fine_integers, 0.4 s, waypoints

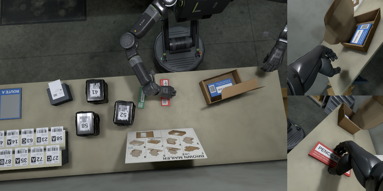R 511 -284 15, 0 1 -100, 10 99 1, 67, tips 15 7 124, 21 90 125, 4 89 125, -12 88 121, -27 84 111. L 455 312 154, 12 4 -99, -90 42 -9, 30, tips 15 -25 124, 21 -69 125, 4 -70 125, -13 -70 122, -27 -71 109. Base. Camera 723 -453 1339, -15 2 -99, 14 99 0
51147,-28438,1500,-1606,-31371,-97,6709,1501,741,12401,2073,8995,12548,406,8905,12519,-1228,8793,12126,-2685,8365,11074,45532,31171,15415,-16285,25443,-459,2993,1488,-2453,12444,2095,-6927,12526,416,-6965,12518,-1302,-6988,12194,-2714,-7144,10908,0,0,0

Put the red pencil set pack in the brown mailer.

51162,-28450,1491,-1606,-31371,-103,5214,1501,1509,12402,2071,8206,12547,409,8093,12521,-1225,7965,12127,-2746,8012,10926,45624,31223,15405,-16269,25392,-523,2996,1497,-2432,12448,2090,-6887,12530,417,-6996,12487,-1300,-6992,12191,-2710,-7161,10909,5,25,0
